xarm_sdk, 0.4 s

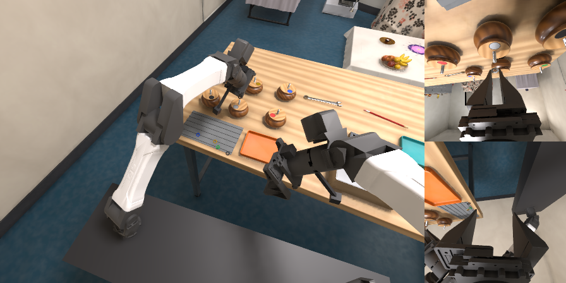R 276 -71 981, -2 64 -77, -96 20 19, 75. L 622 101 952, 64 -21 -74, 32 95 0, 16. Camera 22 22 1495, 54 18 -83, 31 -95 0
right.set_servo_cartesian([275.7, -71.2, 981.3, 166.0, 37.7, -110.5])
right.set_gripper_position(850)
left.set_servo_cartesian([621.7, 101.1, 951.8, 179.8, 42.4, 161.4])
left.set_gripper_position(177)

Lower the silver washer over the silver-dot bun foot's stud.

right.set_servo_cartesian([275.8, -71.1, 981.4, 166.0, 37.7, -110.5])
left.set_servo_cartesian([622.5, 101.3, 944.9, 179.2, 41.7, 160.6])
left.set_gripper_position(169)
